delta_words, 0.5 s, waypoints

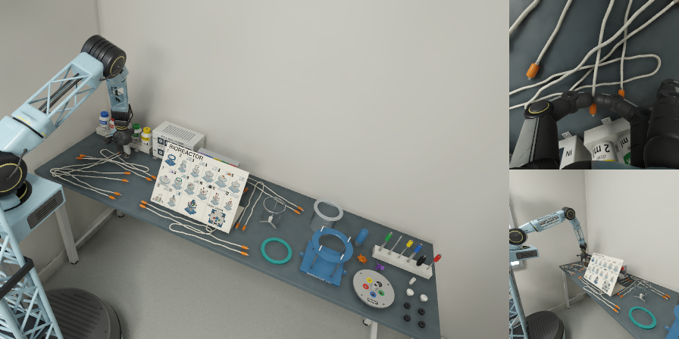R -511 1170 1436, -6 100 5, -68 -8 72, 0, tips 0 -13 158, 30 117 164, 0 9 160, -30 119 162. Base. Camera 2015, 11 62 78, 98 -17 0

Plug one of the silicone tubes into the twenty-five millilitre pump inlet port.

R right 3 up 7 tipaway 0t500503499i500503498m500495498r500499500 B500500500
